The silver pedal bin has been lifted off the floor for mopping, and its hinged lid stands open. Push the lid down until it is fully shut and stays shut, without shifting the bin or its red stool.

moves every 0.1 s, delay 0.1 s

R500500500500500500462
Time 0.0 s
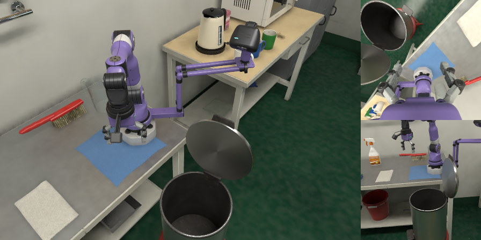C544 R463647377500600500400500491082

R506498502498498500500
R515495505495496499500
R524492507492493499500
R532491509490490498500
R537490512489488497500
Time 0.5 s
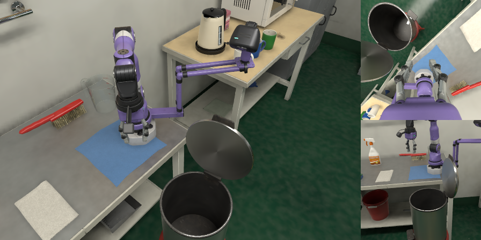C544 R470645379502600491402500482043

R539491513490487496500
R540492513492486495500
R541493513493485494500
R541495514494485494500
R542497514495485494500
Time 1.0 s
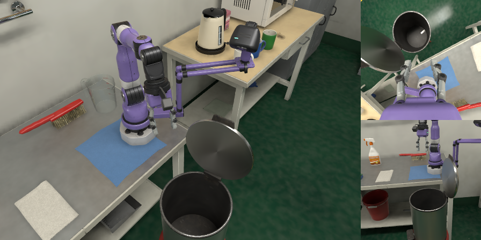C544 R491640386514596476409503458044

R543497514496484494500
R544498515497484495500
R544499515498484495500
R544500516499483495500
R544500516500483495500
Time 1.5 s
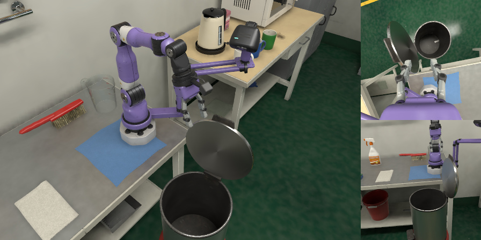C544 R514639394529593477426506433044

R544501516500483495500
R538501514500485496500
R529501511501488498500
R518501506501493498500
R507501502500497499500
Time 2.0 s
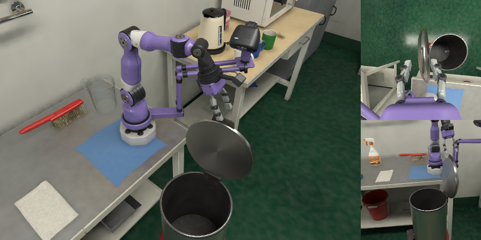C544 R533639401538591486446510416044

hold
R500500500
hold
R498508497500500499500
R496521492501500498500
R491522486501500496500
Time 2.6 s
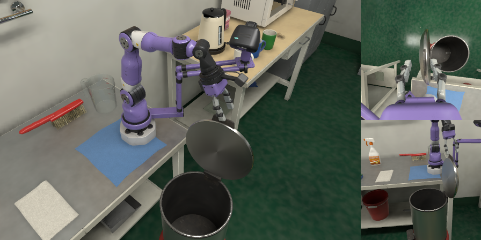C544 R533641401540591486447510416044

R485513481501500495500
R480506475502501493500
R476505469502503491500
R473508464503505490500
R472513461504506489500
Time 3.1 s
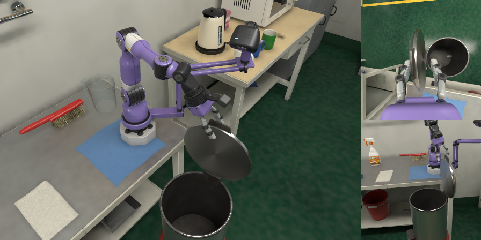C544 R525648389550586489448520417044

R471517461505507489500
R471521462507509489500
R472526464508510490500
R473529467509510491500
R475532469510511492500
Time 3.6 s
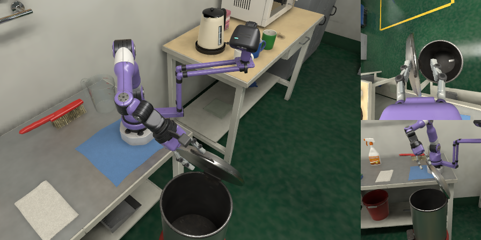C544 R511656370565575490444539427044

R478535471511512493500
R482537474512512493500
R486537477512511494500
R488537479513511495500
R490538481514510495500
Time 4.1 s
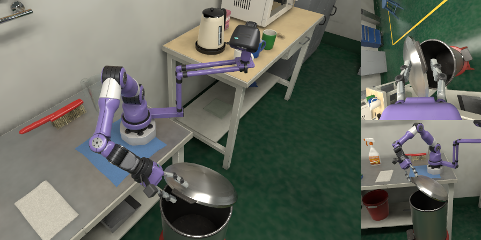C544 R498677353575565491439563452044

R492538483514510495500
R494538485515510496500
R496536488514509497500
R497532491513507497500
R498525494510505498500
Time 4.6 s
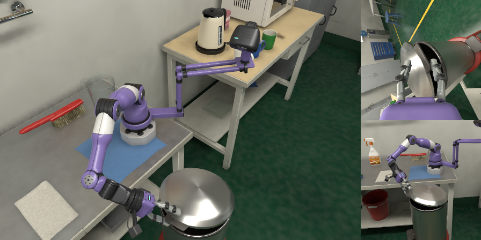C544 R493697344580560494440578483044

R499518496507504499500
R500510497504503499500
R500504499
hold
hold
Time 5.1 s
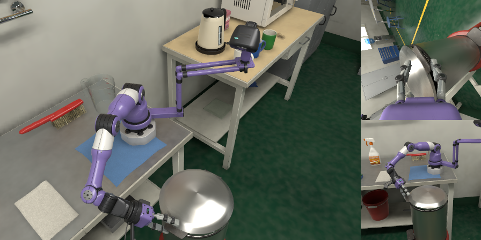C544 R493705342581558496442581496044

hold
R500501499
R500503499
R500505499
R499505498
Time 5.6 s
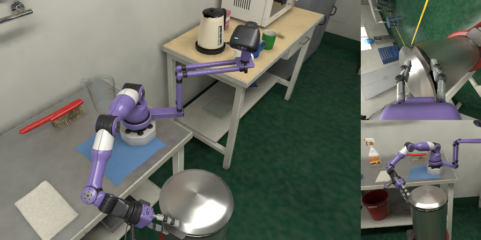C544 R492706342581558496442581496044

R499505499
R500506500
R500506500
R500505500
R500505500
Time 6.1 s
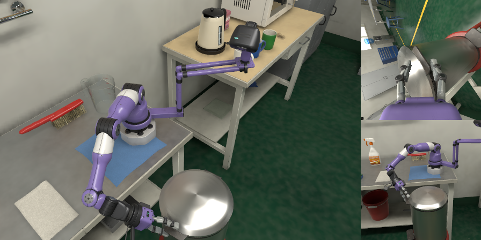C544 R492709342581558496442581496044

R500506500
R500506500
R500505500
R500505500
R500506500
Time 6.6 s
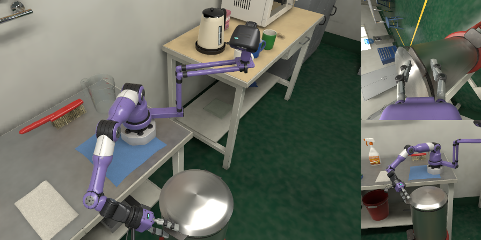C544 R492712342581558496442581496044

R500500500
hold
hold
hold
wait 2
R496497500
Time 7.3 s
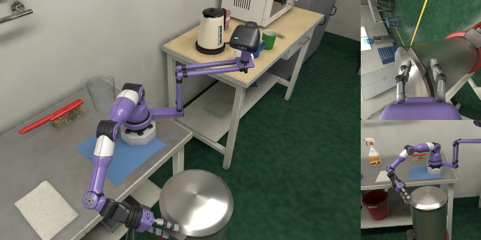C544 R492712342581558496442581496044

R491493501500500501538
R485489501501500502500
R482485500501500505500
R482478500500500509500
R484470501500500511500
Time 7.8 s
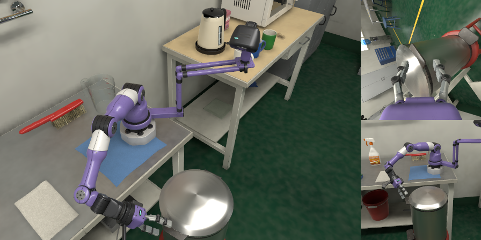C544 R485706342578563496437578497065

R489464501501500513500
R493461501501499514500
R497467500501499511500
R499476500501500508500
R500487500
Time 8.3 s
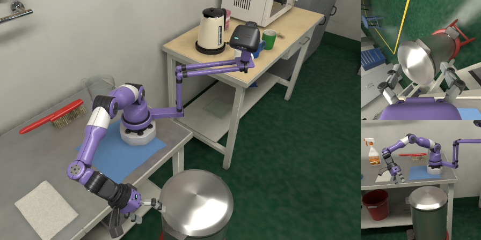C544 R480688342562578497421562497082

hold
hold
hold
hold
hold
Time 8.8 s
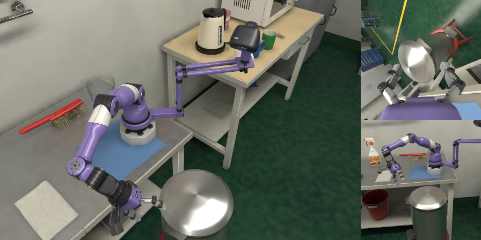C544 R480686342560580497420560498082

hold
hold
hold
hold
hold
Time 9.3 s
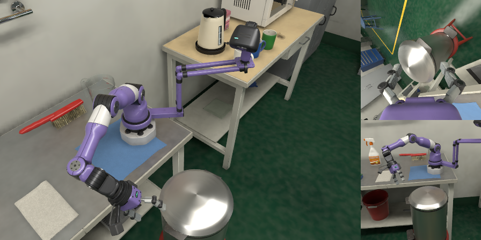C544 R480686342560580497420560498082

done
